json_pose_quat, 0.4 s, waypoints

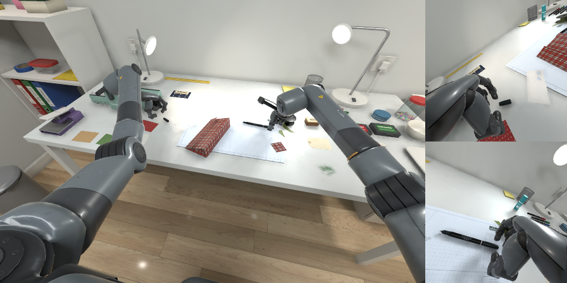R 754 -115 34, 4 17 -98, 93 -36 -2, 13, tips 17 26 107, 26 67 109, 6 44 75, -13 40 67. L 715 398 42, -8 -19 -98, -96 26 3, 14, tips 17 -26 107, 26 -67 109, 6 -44 75, -13 -41 67. Camera 129 17 524, 69 15 -71, 21 -98 0
{"right": {"position": [0.754, -0.115, 0.034], "rotation": [0.058, -0.822, -0.563, -0.067], "gripper": 0.013, "thumb": [0.017, 0.026, 0.107], "index": [0.026, 0.067, 0.109], "middle": [0.006, 0.044, 0.075], "ring": [-0.013, 0.040, 0.067]}, "left": {"position": [0.715, 0.398, 0.042], "rotation": [0.089, 0.605, -0.790, 0.051], "gripper": 0.014, "thumb": [0.017, -0.026, 0.107], "index": [0.026, -0.067, 0.109], "middle": [0.006, -0.044, 0.075], "ring": [-0.013, -0.041, 0.067]}}

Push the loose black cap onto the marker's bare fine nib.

{"right": {"position": [0.764, -0.107, 0.011], "rotation": [0.059, -0.821, -0.564, -0.067], "thumb": [0.017, 0.025, 0.107]}, "left": {"position": [0.715, 0.375, 0.018], "thumb": [0.017, -0.025, 0.107]}}
